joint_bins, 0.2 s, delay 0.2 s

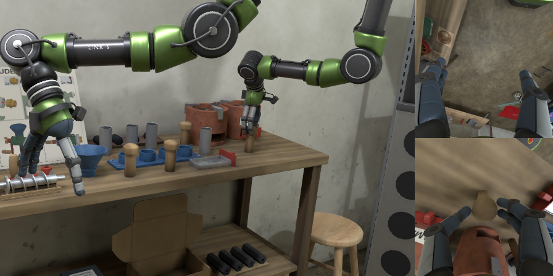R joints -3 -1 91 -38 -86 -94, 461 -263 85, -1 3 -100, -15 99 3, 46, tips 0 -32 145, 12 31 146, -12 32 147. L joints 41 32 53 -28 -115 -46, 442 594 137, 0 0 -100, -100 0 0, 126, tips 0 75 145, 12 -74 147, -12 -74 147. Torso joints 835. Base. Camera -224 1122 457, 51 -82 -26, -84 -54 8

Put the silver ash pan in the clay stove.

128 127 130 128 127 127 112 128 128 128 128 128 128 128 128 128 128 128 128 128 128 128 255 128 128 128 128 128 128 128 128 128 128 128 128 128
